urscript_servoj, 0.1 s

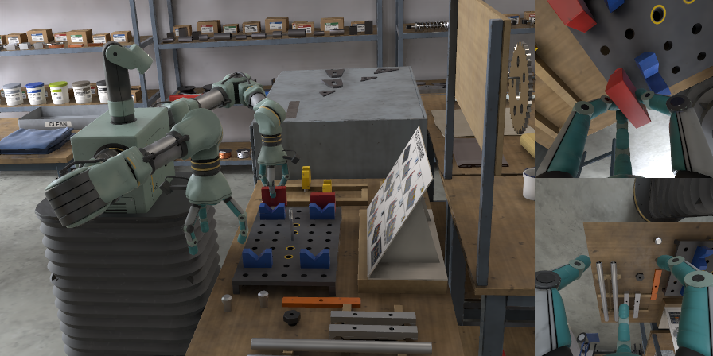R joints 141 73 -117 126 -108 124 128, 328 -360 261, 0 0 -100, 50 87 0, 104, tips 0 -60 146, 52 30 147, -52 30 147. L joints 103 64 -106 131 -116 97 -54, 365 280 107, -1 -5 -100, 0 -100 5, 16, tips 0 26 146, 4 -8 143, -8 -8 142. Torso joints 276. Base. Camera 659 -1591 867, -15 92 -35, 99 14 -7
servoj([2.4672, 1.2656, -2.0395, 2.1948, -1.8930, 2.1662, 2.2399]) # right
rq_move(69) # right
set_thumb([0.000, -0.060, 0.146]) # right
set_index([0.052, 0.030, 0.147]) # right
set_middle([-0.052, 0.030, 0.147]) # right
servoj([1.7999, 1.1149, -1.8413, 2.2853, -2.0295, 1.6938, -0.9389]) # left
rq_move(227) # left
set_thumb([0.000, 0.026, 0.146]) # left
set_index([0.004, -0.008, 0.143]) # left
set_middle([-0.008, -0.008, 0.142]) # left
set_torso([0.276])
set_base([0.000, 0.000, 0.0000])

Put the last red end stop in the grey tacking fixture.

servoj([1.8039, 1.0986, -1.8538, 2.2818, -2.0425, 1.7100, -0.9553]) # left
rq_move(253) # left
set_thumb([0.000, -0.007, 0.127]) # left
set_index([0.001, 0.016, 0.132]) # left
set_middle([-0.006, 0.013, 0.135]) # left
set_base([0.000, 0.000, -0.0002])
